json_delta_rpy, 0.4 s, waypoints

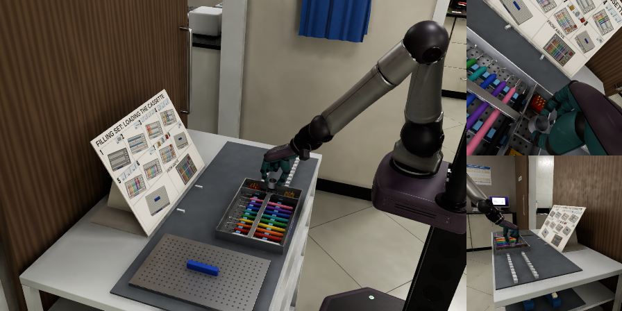R 441 190 924, 6 -4 -100, 99 16 6, 14, tips 15 26 125, 15 66 125, 7 45 63, -10 43 56, -22 41 51. Base. Camera 58 1297 1646, 38 -79 -48, -89 -45 5

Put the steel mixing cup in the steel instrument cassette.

{"arm": {"position": {"x": -0.5, "y": -0.9, "z": -1.2}, "rotation": {"roll": -0.1, "pitch": 0.0, "yaw": -0.1}, "grip": 0.00, "thumb": {"thumb_x": 1.2, "thumb_y": 10.7, "thumb_z": -3.1}, "index": {"index_x": 1.5, "index_y": -10.6, "index_z": -2.7}, "middle": {"middle_x": 0.0, "middle_y": 0.0, "middle_z": -0.1}, "ring": {"ring_x": -0.1, "ring_y": 0.2, "ring_z": -0.3}, "little": {"little_x": 0.6, "little_y": -0.8, "little_z": 0.8}}, "base": {"forward": 0.0, "left": 0.1, "turn_left": 0.0}}
